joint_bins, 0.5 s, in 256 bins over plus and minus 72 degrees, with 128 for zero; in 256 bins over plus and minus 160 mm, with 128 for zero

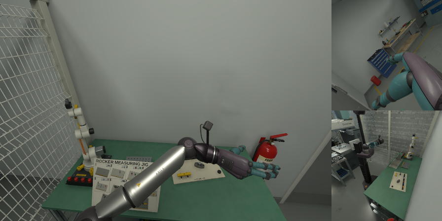R joints -60 82 -113 119 -1 57 146, 315 -221 592, 18 -97 -19, -97 -20 11, 96, tips 15 -12 123, 24 105 124, 6 106 125, -10 40 66, -21 39 60. Torso joints 909. Base. Head -9 29. Camera 32 142 962, 86 -14 -48, -16 -99 0

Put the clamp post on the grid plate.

128 128 128 128 128 128 128 255 128 128 128 128 128 128 128 128 128 128 128 128 128 128 128 128 178 211 116 128 128
